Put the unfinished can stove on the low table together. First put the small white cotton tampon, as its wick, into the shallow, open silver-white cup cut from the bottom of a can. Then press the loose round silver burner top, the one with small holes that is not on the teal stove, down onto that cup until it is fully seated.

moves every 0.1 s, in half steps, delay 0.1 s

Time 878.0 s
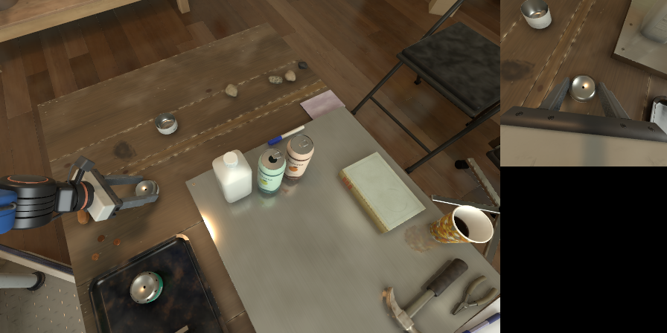C563 R423666316542581541569500428068

hold
hold
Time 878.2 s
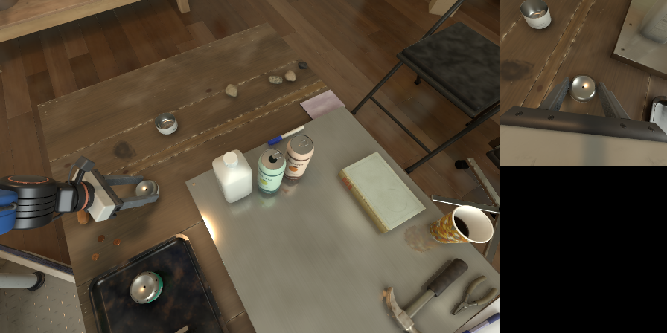C563 R423666316542581541569500428068

R500486503501502499500
R501472510501504499500
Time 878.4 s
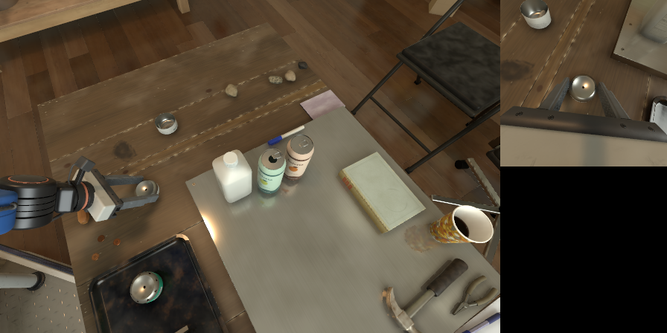C563 R423665316543581541569500428068

R504452526504506499500
R508438544504510499500
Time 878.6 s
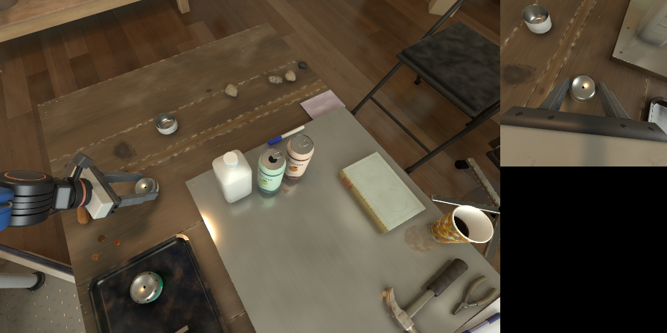C563 R424661319544580541568501426068

R511434568501512499500
R513442588500514500500
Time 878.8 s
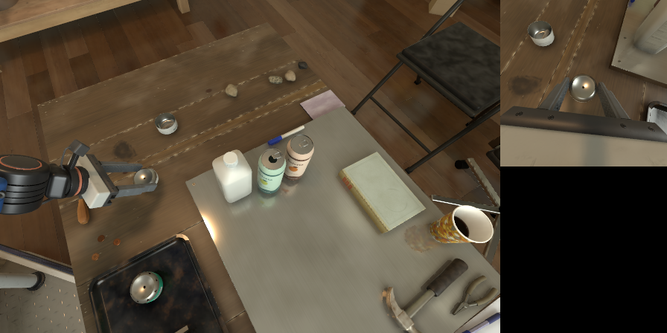C563 R425654326546580539564501423068

R514454601499514501500
R514466604496514504500
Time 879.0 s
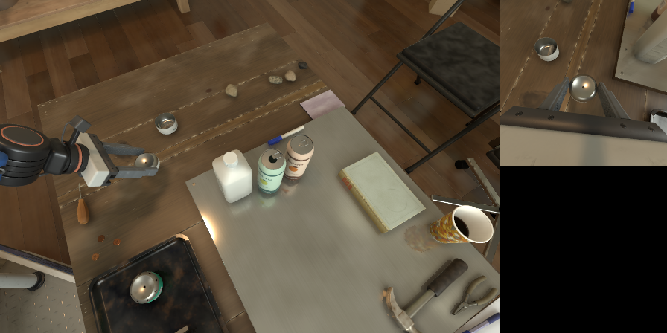C563 R427649336547581536560501420068

R514478595495512507500
R510488583495508507500
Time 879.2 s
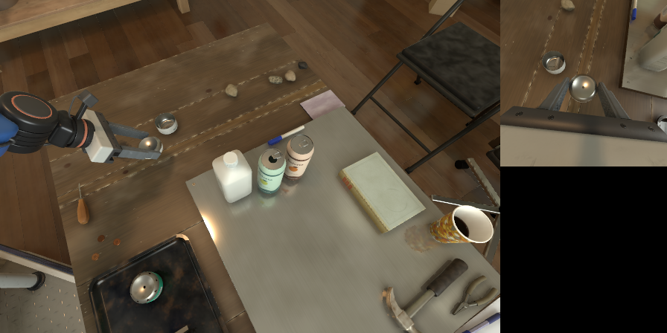C563 R429647347546583531556500417068

R506494557497506506500
R501498534498504504500
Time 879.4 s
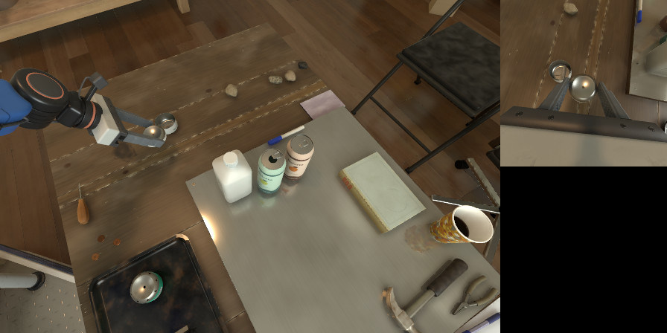C563 R429647354545585528554500416068

R501498516
hold
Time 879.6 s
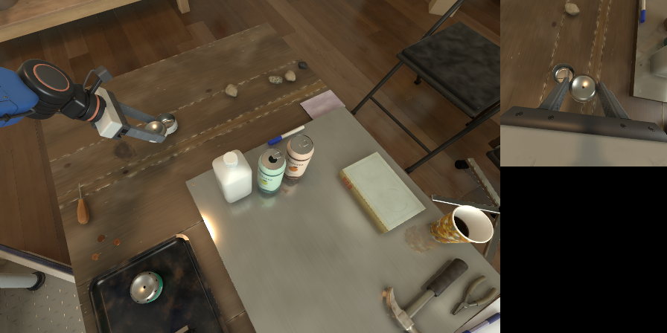C563 R430647356545585528553500415068

hold
hold
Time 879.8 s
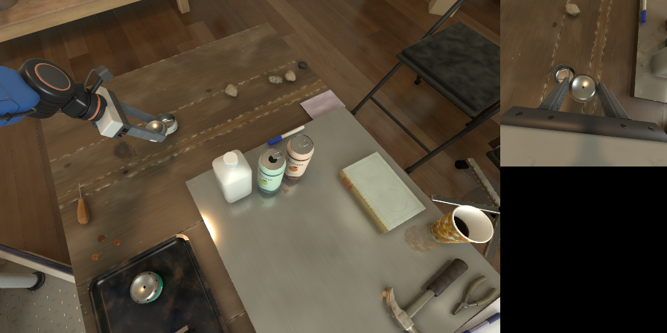C563 R430647356545585528553500415068

R500498508499500501500
R502500520496500504500
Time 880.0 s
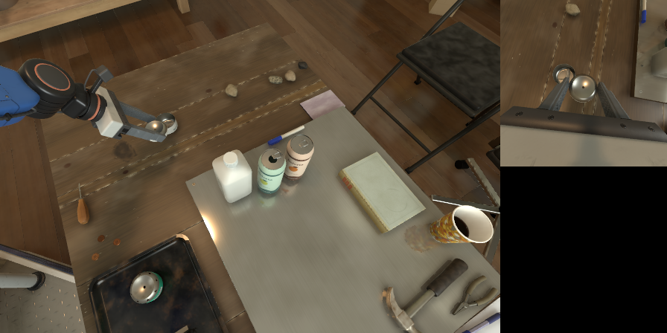C563 R430647356544585528553500415068

R504504534494500508500
R505508547495500510500
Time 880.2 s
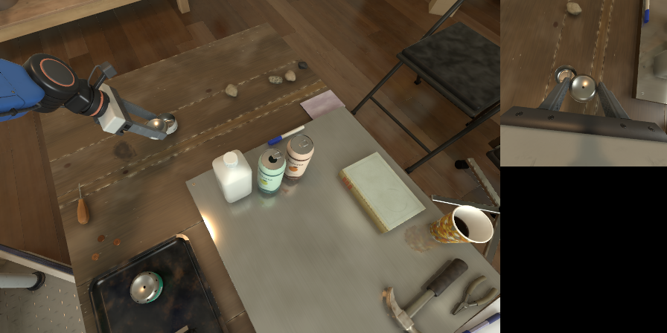C563 R430648360542587526553500415068

R505508553494500511500
R505510553494500511500
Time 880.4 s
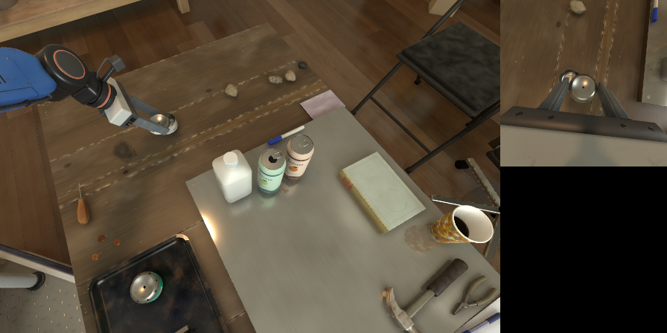C563 R431649366538589524553500415068

R504508545494500511500
R504508537497498508500
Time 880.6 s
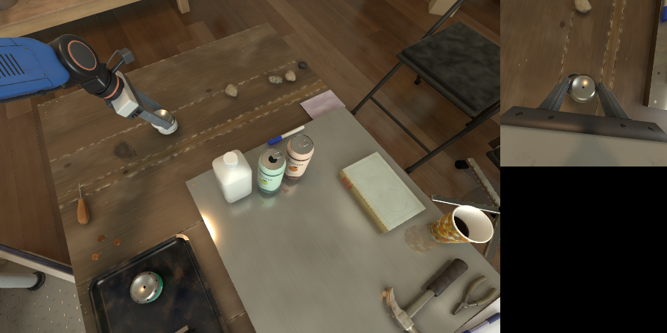C563 R432651371534592521553500415068

R503510524497500506500
R501514516498500504500
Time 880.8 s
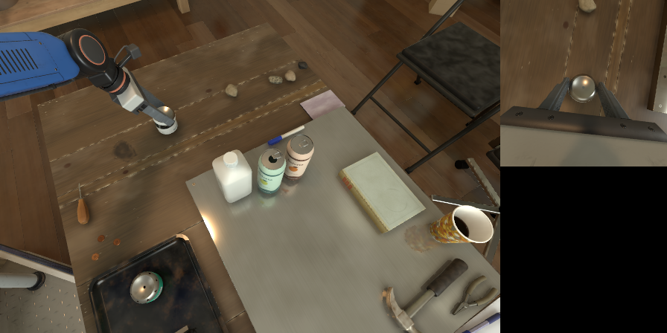C563 R432652374532593520553500415068

R498514507
R499514501499500501500
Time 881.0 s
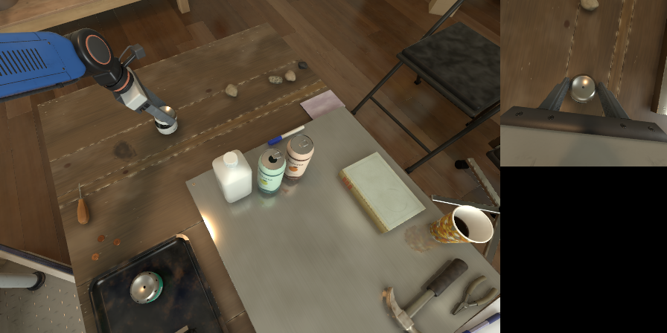C563 R432654375531593520553500415068

R494508497499500501500
R492502494
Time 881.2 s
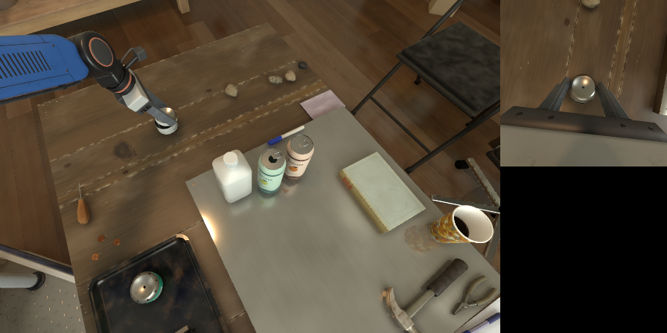C563 R432656375530593519553500415068

R488496492
R488496492501500499500
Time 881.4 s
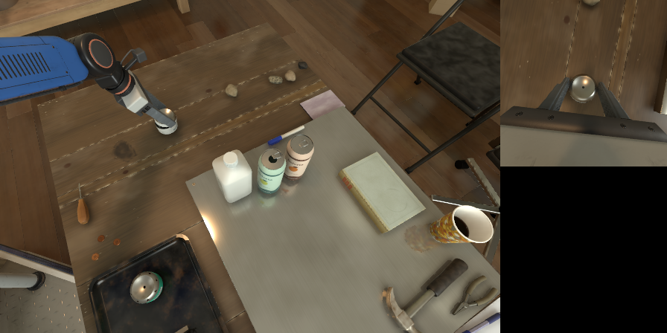C563 R431656374530593519553500415068

R489498494503500494500
R492498494505500493500
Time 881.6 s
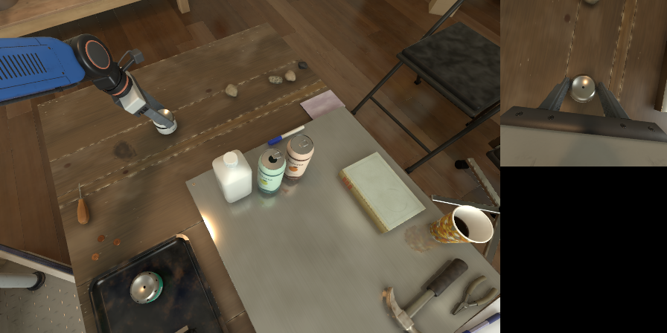C563 R430656373532593520553500415068

R495498494506500489500
R495498494508500488500
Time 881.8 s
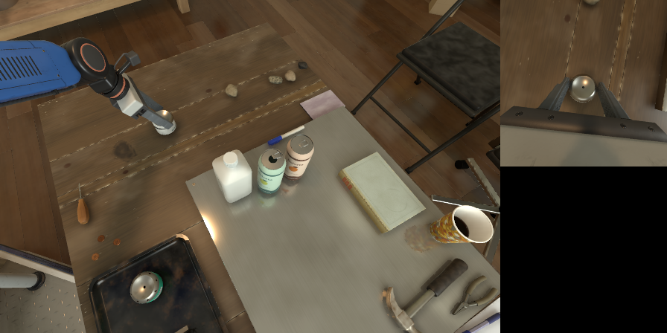C563 R429657373535591522553500415068

R494500497508500485500
R494500497509500483500
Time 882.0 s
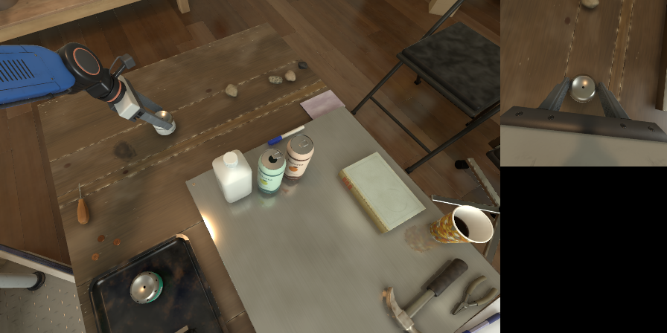C563 R429657372540588525553500415068

R496500498509500483500
R496500496509500486500
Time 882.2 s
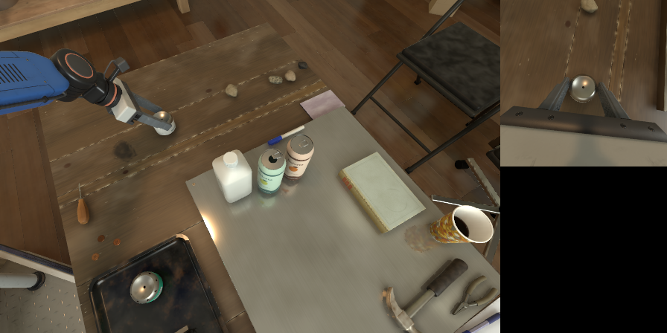C563 R429657372545585528553500415068

R496500498508500490500
R496500498506500492500
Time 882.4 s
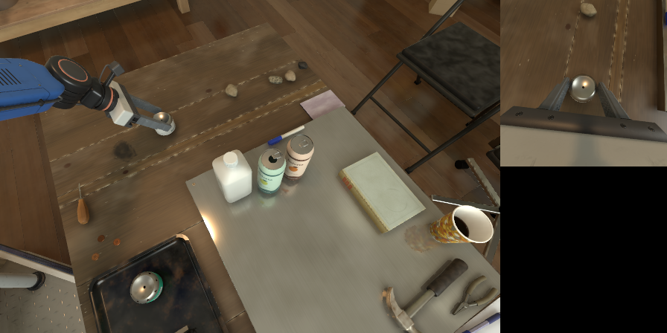C563 R428658372548582530553500415068

hold
hold
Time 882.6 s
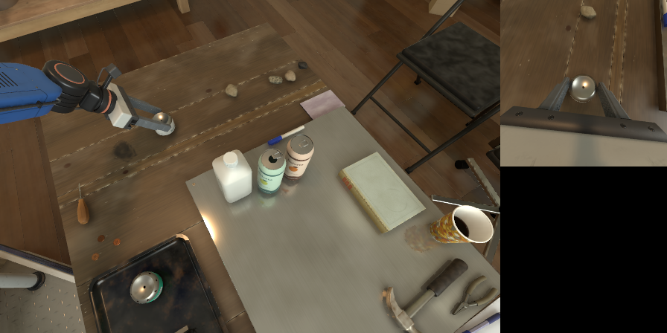C563 R428658372550581531553500415068

hold
R500500500
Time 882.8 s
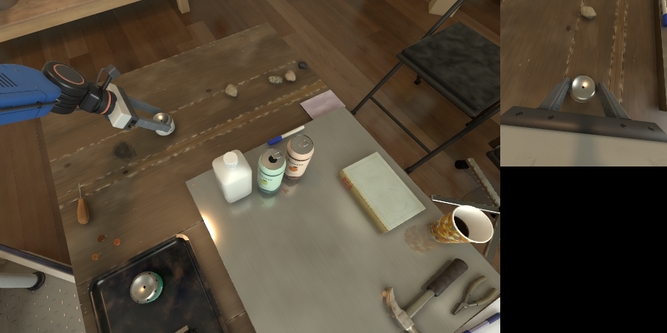C563 R428658372550581531553500415068

R500506500
R499508499
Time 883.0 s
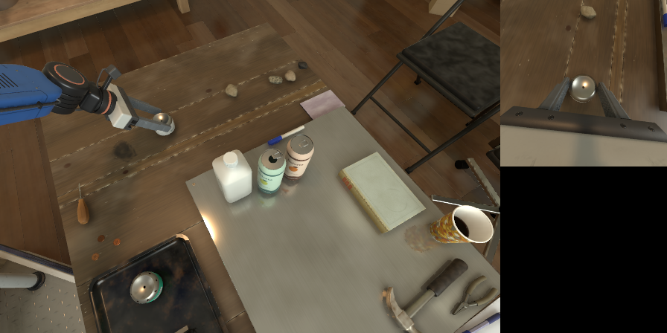C563 R428659372550581531553500415068

R499508499
R499512499
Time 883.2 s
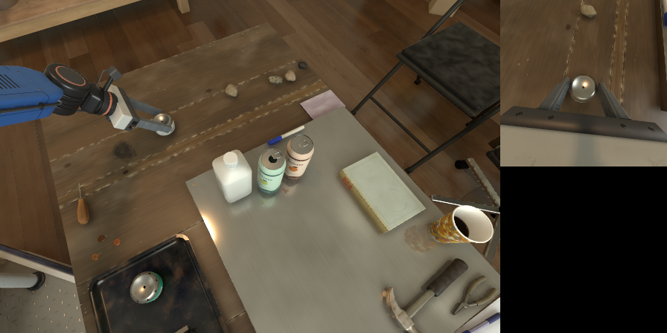C563 R428660372550581532553500415068

R499514499
R499516499
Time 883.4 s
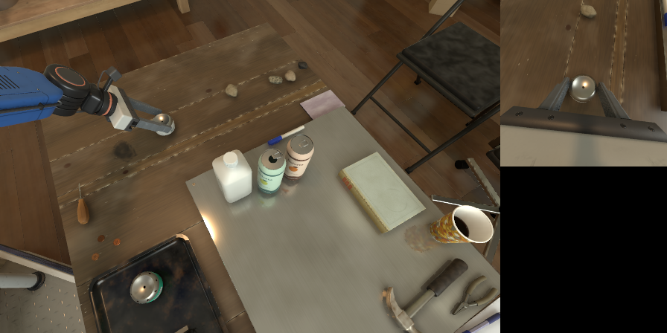C563 R428660372550580532553500415068

hold
hold
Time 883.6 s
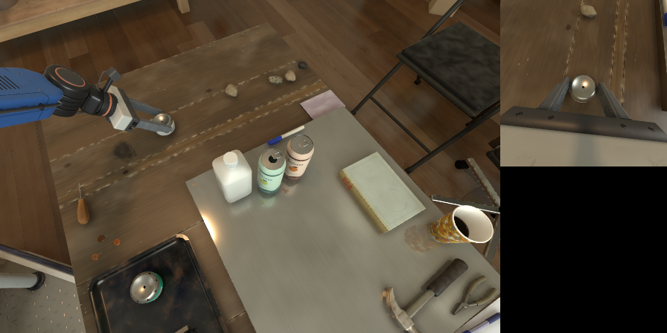C563 R428660372550580532553500415068

hold
R500512497499500501490
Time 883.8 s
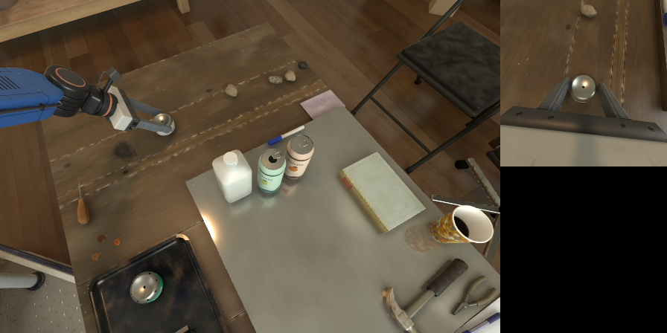C563 R428660372550580532553500415068

hold
hold
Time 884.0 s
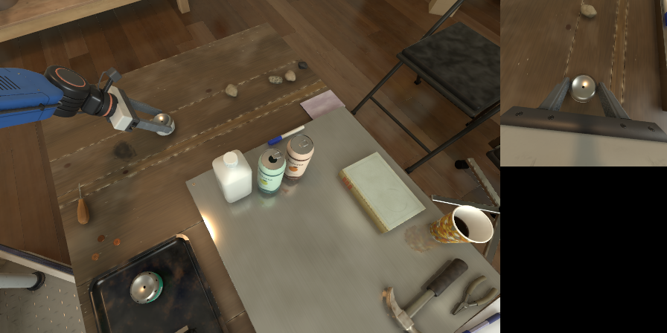C563 R428660372550580532553500415068

R500516497
R500520497
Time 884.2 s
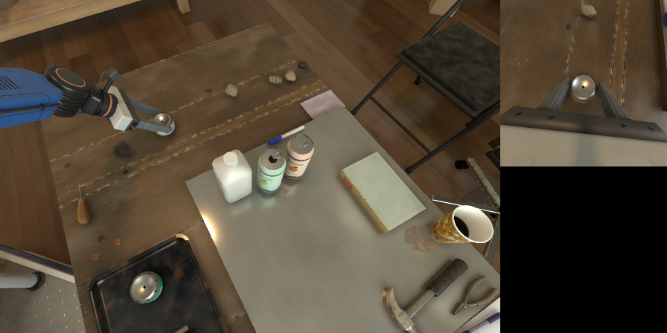C563 R428660372550580532553500415068

hold
hold
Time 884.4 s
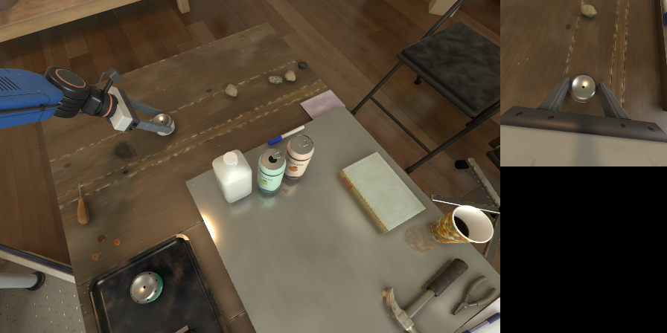C563 R428661372551580532553500415068

R500510497
R500504497497500503524
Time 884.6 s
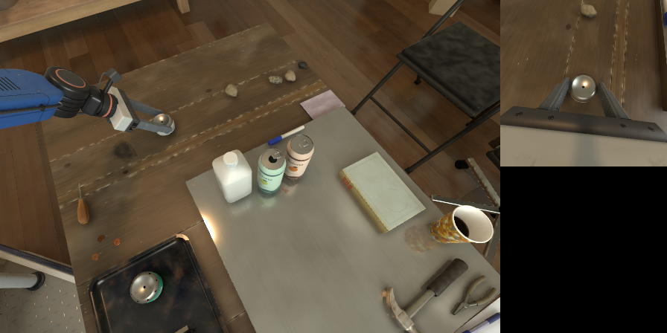C563 R428661372550580532553500415068

R500502497
hold
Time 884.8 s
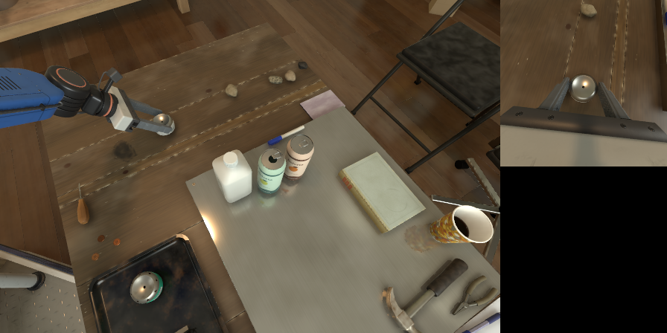C563 R428661372550581532553500415068

hold
hold
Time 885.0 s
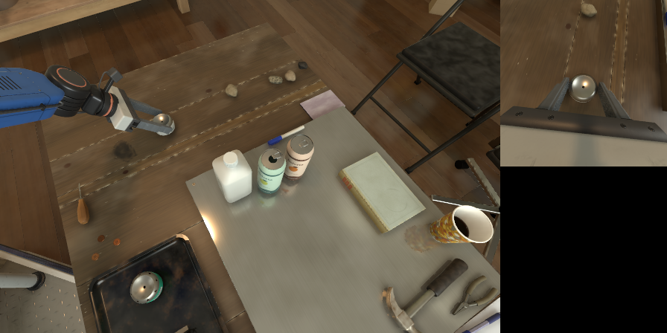C563 R428661372550581531553500415092

hold
hold
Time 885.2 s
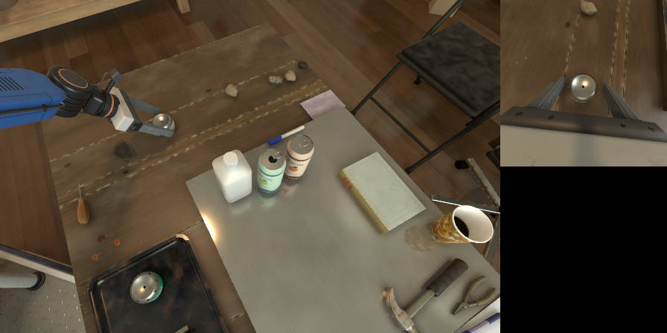C563 R428661372550581531553500415092

hold
R499488501
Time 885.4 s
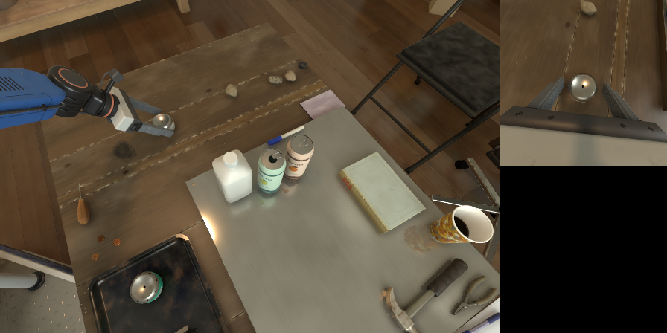C563 R428661372549581531553500415092

R497476500
R499456499
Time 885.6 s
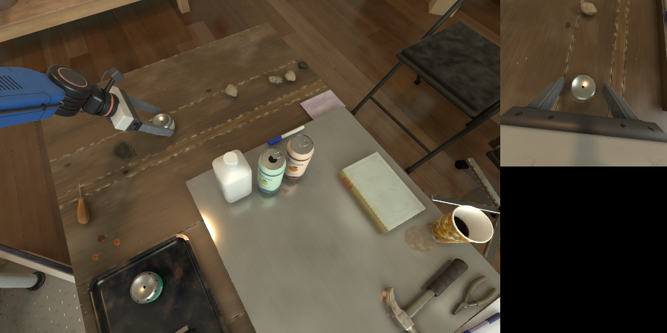C563 R428659372550581531553500415092

R496440498
R485424492
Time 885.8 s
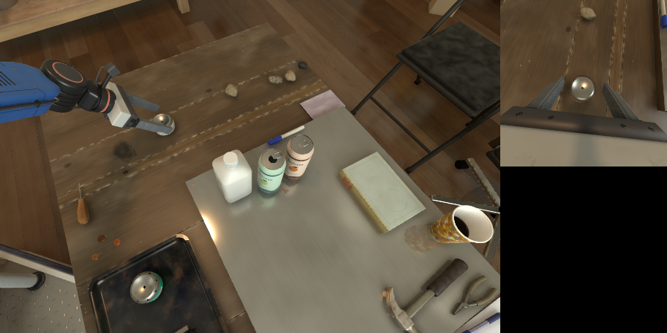C563 R428654372549581531553500415092

R474418483
R467426479
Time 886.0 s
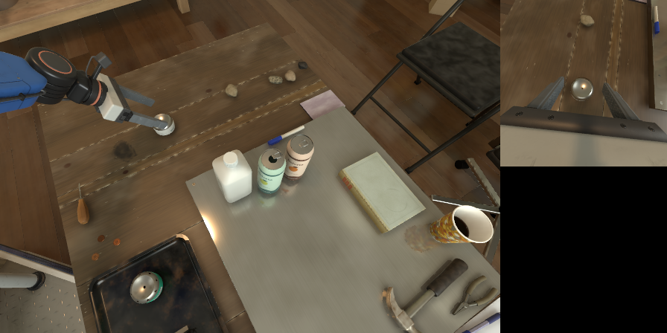C563 R425645370550581531553500415092

R466444477
R474462483
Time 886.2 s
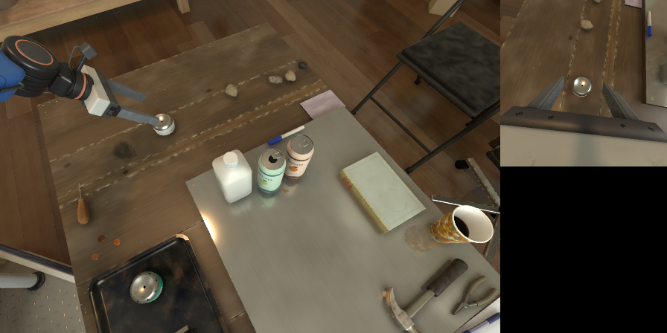C563 R422639368550581531553500415092

R483476491
R490488495
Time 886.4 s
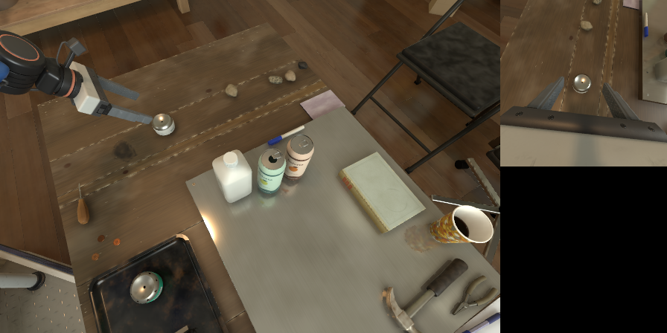C563 R420637367550581531553500415092

hold
hold
